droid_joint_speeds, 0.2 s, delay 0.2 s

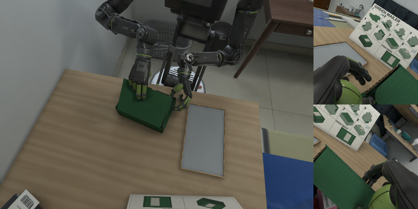R joints 56 28 -63 108 22 -79 56, 544 -54 168, 22 4 -97, 96 18 22, 47, tips 15 14 125, 23 77 125, 6 74 125, -10 41 62, -21 39 58. L joints 12 11 -44 107 -45 -73 138, 527 76 114, 83 -37 -41, -41 -91 0, 28, tips 15 -25 124, 24 -68 126, 6 -69 125, -10 -41 65, -21 -39 59. Torso joints 435. Base. Camera 885 134 798, -43 -16 -89, -38 92 2

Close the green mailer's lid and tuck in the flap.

[0.00, 0.00, 0.00, -0.01, 0.00, 0.00, 0.00, 0.67, 0.000, 0.000, -0.005, 0.000, 0.000, 0.000, 0.000, 0.000, 0.000, 0.000, 0.000, 0.000, 0.000, 0.000, 0.000, -0.16, 0.34, 0.07, 0.43, 0.14, -0.08, -0.04, 0.61, 0.000, 0.008, 0.000, 0.000, -0.009, 0.000, 0.000, -0.011, 0.000, 0.000, 0.000, 0.000, 0.000, 0.000, 0.000, -0.001, 0.000, 0.000, 0.00]
